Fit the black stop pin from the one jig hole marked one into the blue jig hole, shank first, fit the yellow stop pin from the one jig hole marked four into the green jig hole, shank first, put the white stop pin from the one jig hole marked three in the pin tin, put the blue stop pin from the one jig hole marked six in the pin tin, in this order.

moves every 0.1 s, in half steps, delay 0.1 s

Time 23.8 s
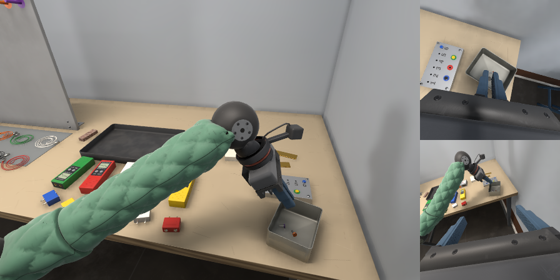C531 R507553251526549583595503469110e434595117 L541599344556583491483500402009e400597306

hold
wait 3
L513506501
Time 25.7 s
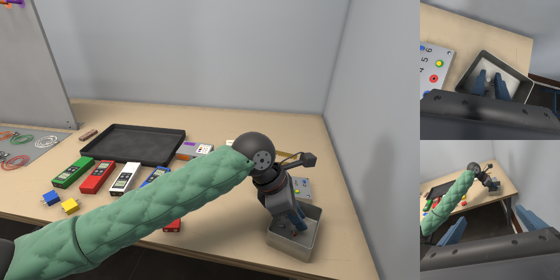C531 R507553251526549583595503469110e434595117 L550615344555583491483500401020e404596304

hold
L496480501
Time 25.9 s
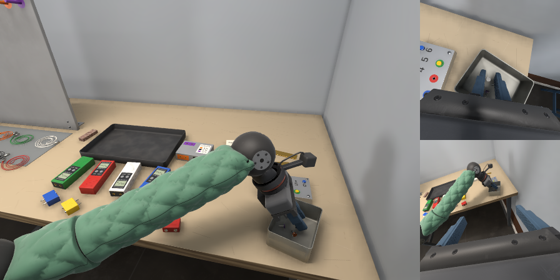C531 R507553251526549583595503469110e434595117 L550615344555583491483500401020e404596304

L497460502
L501436504e519488516
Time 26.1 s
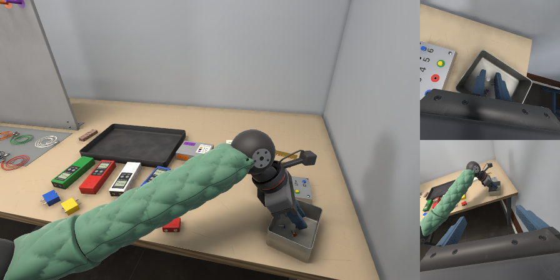C531 R507553251526549583595503469110e434595117 L550611344555583491483500401020e405595304

L504424512500498500500e527484523
L515440544499494498500
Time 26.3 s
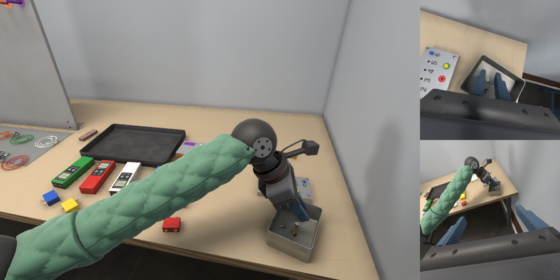C531 R507553251526549583595503469110e434595117 L550604345555583491484500401020e407594306

L528470576499492498500
L535492596500490497500
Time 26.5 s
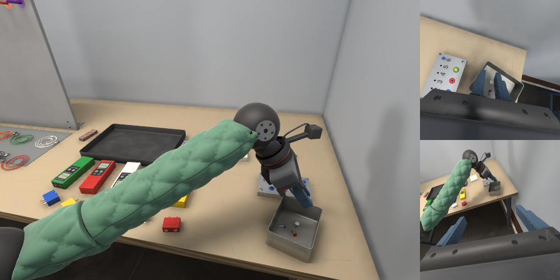C531 R507553251526549583595503469110e434595117 L553600352556582492487500401020e411591310

L537500597499488496500
L534508597499488496500e543462545
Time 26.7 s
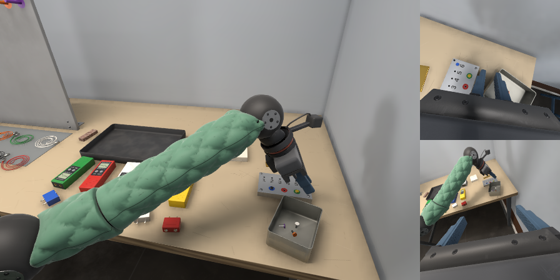C531 R507554251526549583595503469110e434595117 L558601363557582495491500400020e416588314

L534516590500490497500e540462545
L526536575500492497500e533468538
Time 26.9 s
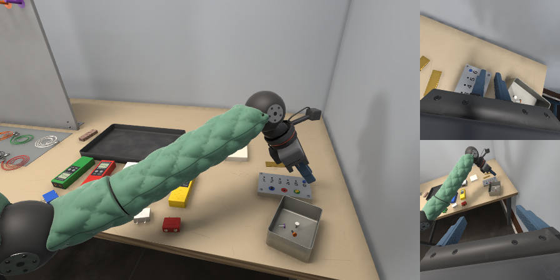C531 R507553251526549583595503469110e434595117 L562603372558581496494500400020e419584319

L519552556
L511552532502498499500
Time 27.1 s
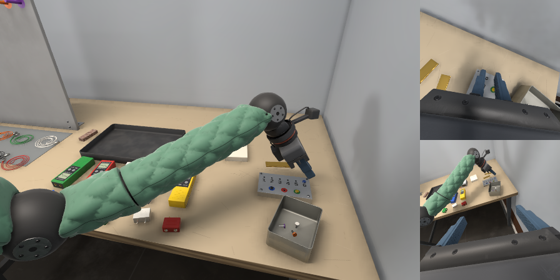C531 R507553251526549583595503469110e434595117 L565608379559581497496499400020e422582321

L503540510
L497524500
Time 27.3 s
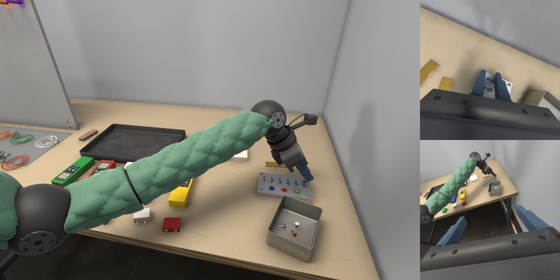C531 R507554251526549583595503469110e434595117 L565613380559581498496500400020e422582322

L497514500
L497504500
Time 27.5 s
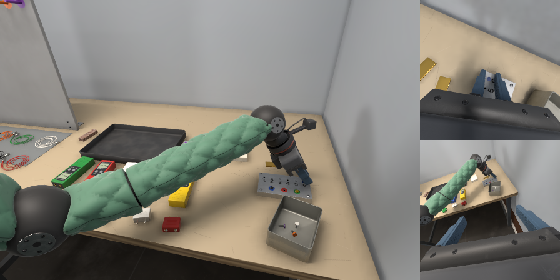C531 R507553251526549583595503469110e434595117 L565615380559581498496500400020e422582321

hold
hold
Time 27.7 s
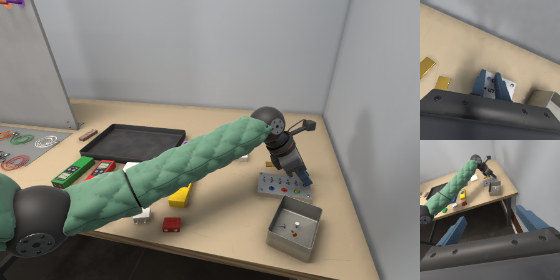C531 R507553251526549583595503469110e434595117 L565615380559581498496500400020e422582321

hold
L497498500500500500488
hold
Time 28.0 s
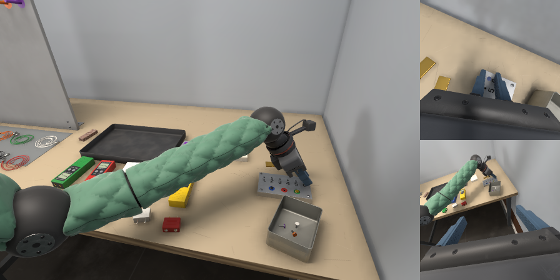C531 R507553251526549583595503469110e434595117 L565615380559581498496500400015e422582321

hold
hold
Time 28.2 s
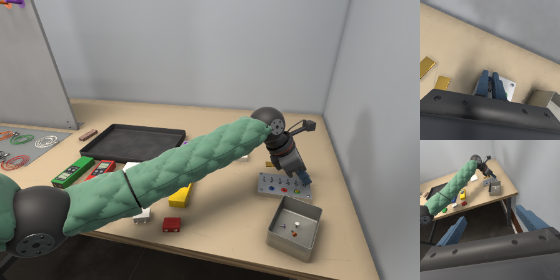C531 R507553251526549583595503469110e434595117 L565615380559581498496500400009e422582321

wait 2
L498490501500500500497
L498482501
L497476500
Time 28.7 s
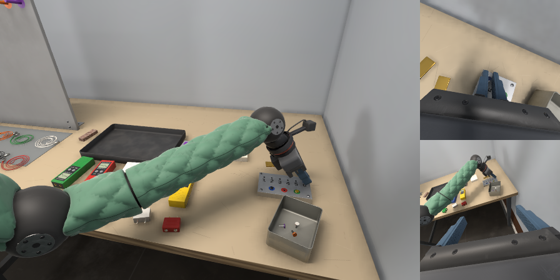C531 R507554251526549583595503469110e434595117 L565615380559581498496500400009e422582321

L497472500500500500497
L495464494500504500500
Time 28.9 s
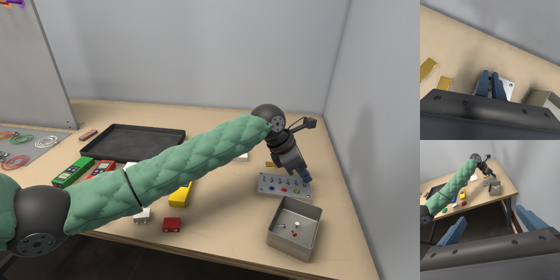C531 R507553251526549583595503469110e434595117 L565612380559581498496500400009e422582321

L491454484501508502497
L477446465500516503500e493500510
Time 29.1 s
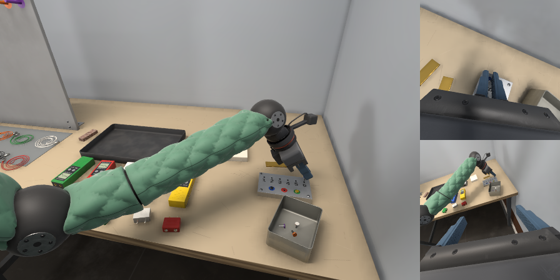C531 R507553251526549583595503469110e434595117 L565609379559581497495500400009e422582321

L464444447499520506500
L452460431501514504500
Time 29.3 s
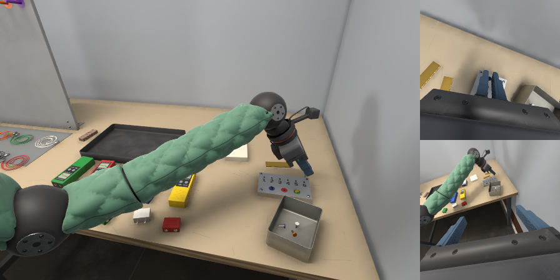C531 R507554251525549583595503469110e434595117 L562603375557582494488500401009e419583322

L446476420500508503500
L442492414
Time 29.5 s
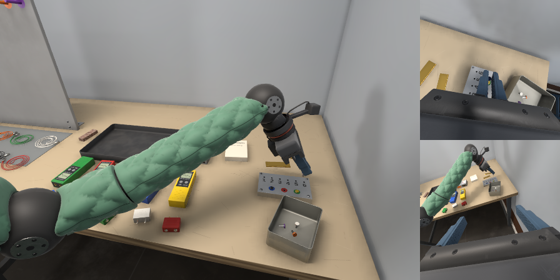C531 R507553251526549583595503469110e434595117 L557599368556583492484501401009e414587318

L443496415e451536457
L448500422e453532460
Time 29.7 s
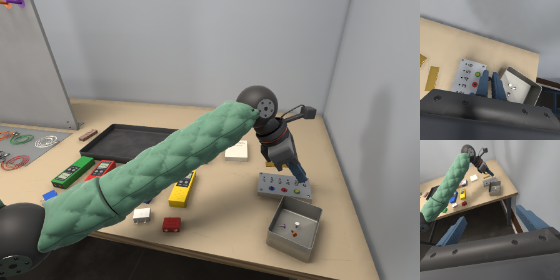C531 R507553251526549583595503469110e434595117 L551599359555583491483500401009e408592313

L453500433e461526464
L464500447
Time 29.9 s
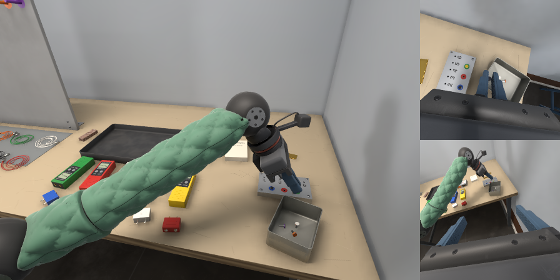C531 R507553251526549583595503469110e434595117 L545598351555583491483500401009e403595309

L476500468
L487500482
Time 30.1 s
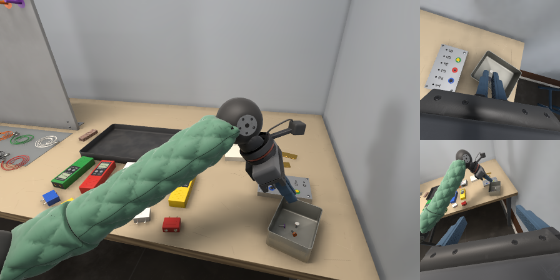C531 R507553251526549583595503469110e434595117 L542599346555583491483500401009e401596306

hold
hold
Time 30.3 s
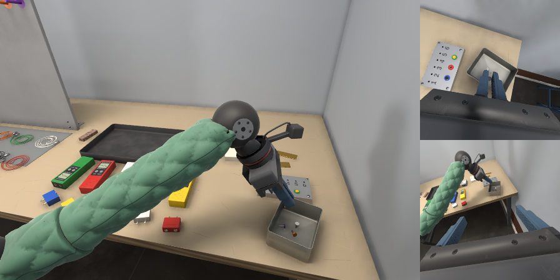C531 R507554251525549583595503469110e434595117 L541599344555583491483500401009e401597306

hold
L516504501
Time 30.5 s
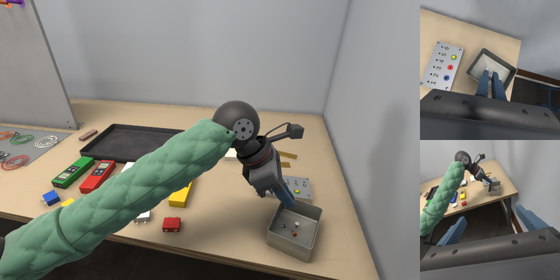C531 R507554251525549583595503469110e434595117 L541599344555583491483500401009e401597306

L534514502
L552532504
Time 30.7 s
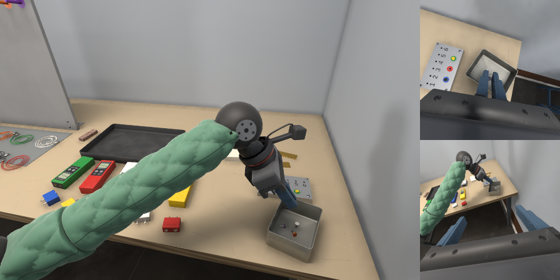C531 R507553251526549583595503469110e434595117 L545601344555583490483500401009e403596306

L558548505
L540554503e525488504
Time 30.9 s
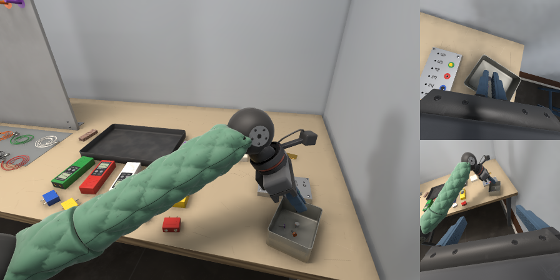C531 R507554251526549583595503469110e434595117 L551606345555583490483500401009e408594306

L514552502e505498504
L497538502
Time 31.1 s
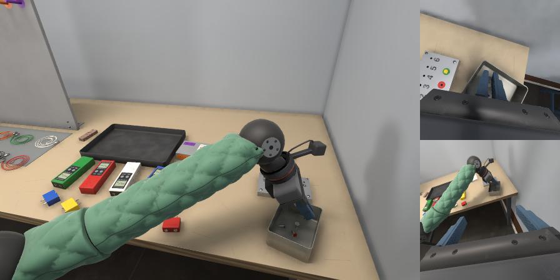C531 R508554251525549583595503469110e434595117 L554612345555583491483500401009e408594306

L494522499500500497511
hold
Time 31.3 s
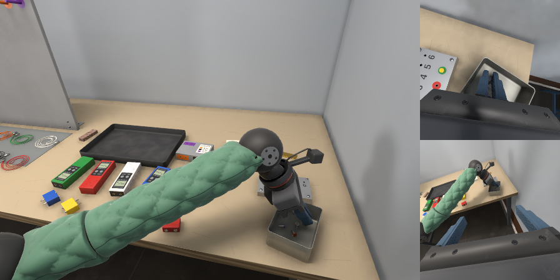C531 R507553251526549583595502469110e434595117 L553615345555583491483500401009e407594305

L497500500500500500500
hold
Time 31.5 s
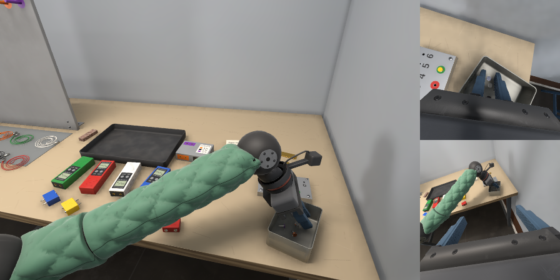C531 R507553251526549583595503469110e434595117 L553615345556583491483500401020e407595305

hold
L498498501
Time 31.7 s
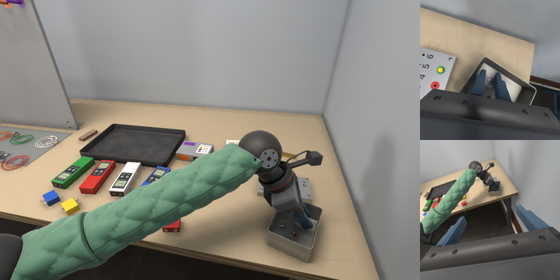C531 R507554251526549583595503469110e434595117 L553615345555583491483500401020e407594305

hold
hold
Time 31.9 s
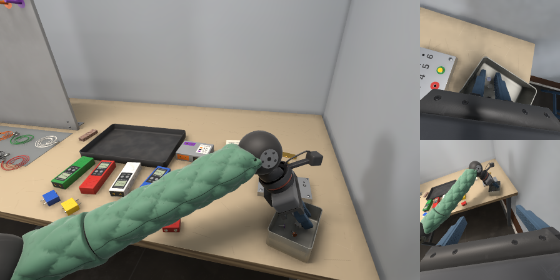C531 R507554251526549583595503469110e434595117 L554615345555583491483500401020e407594305

L497480500
L497460500
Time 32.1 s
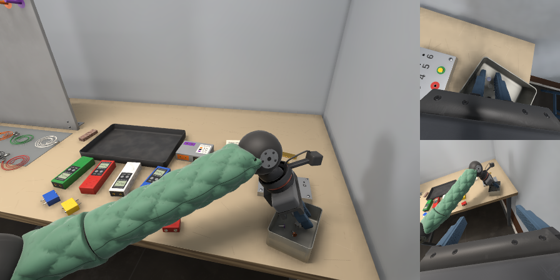C531 R507553251526549583595503469110e434595117 L553614345555583491483500401020e407594305

L498434501
L496418501500500500520e521486515
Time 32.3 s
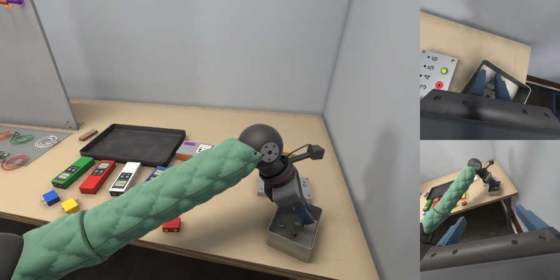C531 R507553251526549583595503469110e434595117 L553608345555583491483500401020e409594306

L484406502e514488519
L470408507500500500540e509492518
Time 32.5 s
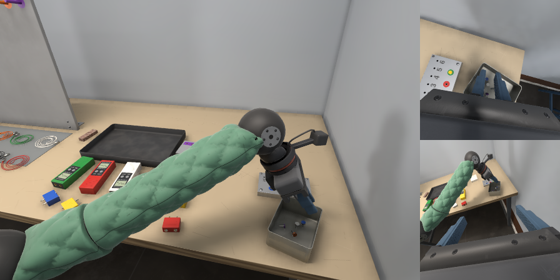C531 R507553251525549583595503469110e434595117 L552598345555583491483500401038e410593307

L457416509500500500530e499496516
L453428510500500500521e493498515
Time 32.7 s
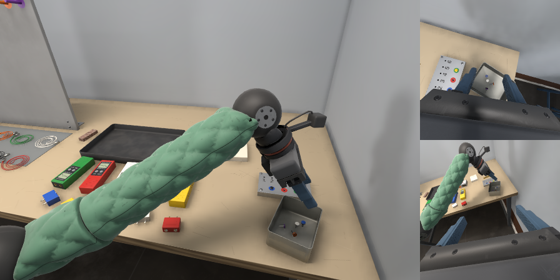C531 R507553251525549583595503469110e434595117 L548589346556583491483501401068e409593309

L460450507e494498512
L474468505
